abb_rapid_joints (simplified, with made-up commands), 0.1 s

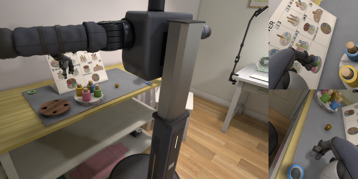R joints 45 85 -75 118 110 -45 -69, 340 -295 86, -1 0 -100, 12 99 0, 59, tips 15 10 125, 24 84 125, 7 84 125, -10 40 66, -22 39 60. L joints 82 79 -97 121 81 -41 0, 455 274 172, 0 0 -100, -73 68 0, 59, tips 15 -10 124, 24 -84 125, 6 -84 125, -10 -41 65, -21 -39 59. Torso joints 764. Base. Camera -491 569 550, 67 -59 -45, -64 -77 4
T_ROB_R: MoveAbsJ [44.8,85.1,-75.1,118.1,109.8,-45.1,-68.9], v10, fine, tool0;
T_ROB_R: g_MoveTo 59.3;
T_ROB_R: Set_thumb [15.3,9.5,124.6];
T_ROB_R: Set_index [23.9,83.7,125.2];
T_ROB_R: Set_middle [6.6,83.9,125.5];
T_ROB_R: Set_ring [-9.8,40.1,66.0];
T_ROB_R: Set_little [-21.6,38.9,59.6];
T_ROB_L: MoveAbsJ [82.4,79.2,-96.7,120.6,81.4,-41.4,-0.5], v10, fine, tool0;
T_ROB_L: g_MoveTo 58.8;
T_ROB_L: Set_thumb [14.5,-9.9,124.2];
T_ROB_L: Set_index [23.7,-83.6,125.4];
T_ROB_L: Set_middle [6.5,-83.8,125.4];
T_ROB_L: Set_ring [-9.9,-41.1,64.9];
T_ROB_L: Set_little [-21.5,-38.8,59.3];
Set_torso [764.3];
Set_base [0.0,0.0,0.0];

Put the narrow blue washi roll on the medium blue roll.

T_ROB_R: MoveAbsJ [42.7,83.4,-76.2,116.1,109.7,-43.9,-72.9], v200, fine, tool0;
T_ROB_R: g_MoveTo 59.6;
T_ROB_R: Set_thumb [15.3,9.4,124.6];
T_ROB_R: Set_index [23.9,83.9,125.2];
T_ROB_R: Set_middle [6.6,84.3,125.5];
T_ROB_R: Set_little [-21.4,38.9,59.7];
T_ROB_L: MoveAbsJ [82.9,79.6,-94.8,113.9,85.3,-42.7,-2.7], v300, fine, tool0;
T_ROB_L: g_MoveTo 59.2;
T_ROB_L: Set_thumb [14.5,-9.7,124.2];
T_ROB_L: Set_index [23.6,-83.8,125.4];
T_ROB_L: Set_middle [6.4,-84.2,125.5];
T_ROB_L: Set_ring [-9.9,-40.4,65.2];
T_ROB_L: Set_little [-21.2,-38.8,59.4];
Set_base [-0.1,0.0,0.0];
